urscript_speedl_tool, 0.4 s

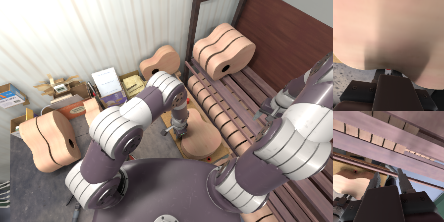R 439 637 334, -1 100 1, 83 1 -55, 50. L 59 814 339, 0 100 0, 39 0 -92, 20. Base. Camera 1657, 0 86 52, 100 0 0

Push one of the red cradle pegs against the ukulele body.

speedl(in_tool([0.000, 0.000, 0.000, 0.00, 0.00, 0.00]), a=5) # right
rq_move(120) # right
speedl(in_tool([0.000, 0.000, 0.008, 0.00, 0.00, 0.00]), a=5) # left
rq_move(255) # left
set_base([0.000, 0.000, 0.000])
